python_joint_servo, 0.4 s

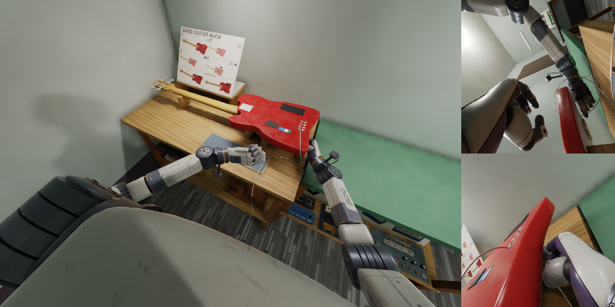R joints 34 10 -30 49 133 -26 -25, 714 -29 876, 21 97 -8, 98 -21 0, 0, tips 16 43 122, 18 52 123, 6 43 70, -10 40 62, -21 40 56. L joints 5 39 -28 106 -42 29 4, 522 95 950, 91 -41 -8, 38 89 -26, 5, tips 17 -32 106, 18 -61 108, 7 -44 74, -10 -40 66, -22 -39 59. Torso joints 738. Base. Head 26 53. Camera 117 33 1441, 54 26 -80, 44 -90 0
right.servo_j([0.591, 0.172, -0.530, 0.859, 2.316, -0.455, -0.431])
right.gripper.move(0.000)
right.move_thumb(0.016, 0.043, 0.122)
right.move_index(0.018, 0.052, 0.123)
right.move_middle(0.006, 0.043, 0.070)
right.move_ring(-0.010, 0.040, 0.062)
right.move_little(-0.021, 0.040, 0.056)
left.servo_j([0.082, 0.676, -0.497, 1.851, -0.739, 0.498, 0.077])
left.gripper.move(0.005)
left.move_thumb(0.017, -0.032, 0.106)
left.move_index(0.018, -0.061, 0.108)
left.move_middle(0.007, -0.044, 0.074)
left.move_ring(-0.010, -0.040, 0.066)
left.move_little(-0.022, -0.039, 0.059)
torso.move(0.738)
base.move(0.000, 0.000, 0.000)
head.move(0.453, 0.925)

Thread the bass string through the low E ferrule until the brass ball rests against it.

right.servo_j([0.670, 0.272, -0.772, 0.891, 2.179, -0.306, -0.221])
right.move_thumb(0.018, 0.055, 0.117)
right.move_index(0.019, 0.041, 0.118)
right.move_middle(0.006, 0.043, 0.065)
right.move_ring(-0.010, 0.040, 0.058)
right.move_little(-0.021, 0.040, 0.053)
left.move_thumb(0.017, -0.032, 0.107)
left.move_index(0.018, -0.061, 0.107)
left.move_ring(-0.010, -0.040, 0.065)
left.move_little(-0.021, -0.039, 0.059)
head.move(0.451, 0.925)
